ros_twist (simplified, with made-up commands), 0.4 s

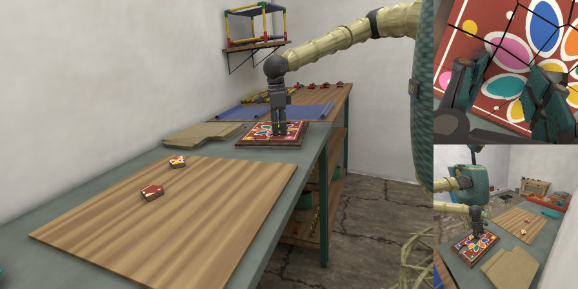R 528 -421 47, 1 0 -100, 25 -97 0, 54. Base. Camera 328 579 344, 41 -86 -31, -91 -38 -13

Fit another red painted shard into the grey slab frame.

twist: {linear: {x: -0.001, y: 0.000, z: -0.001}, angular: {x: 0.00, y: 0.00, z: 0.00}}
gripper: {position: 0.069}
cmd_vel: {linear: {x: 0.000, y: 0.000}, angular: {z: 0.000}}
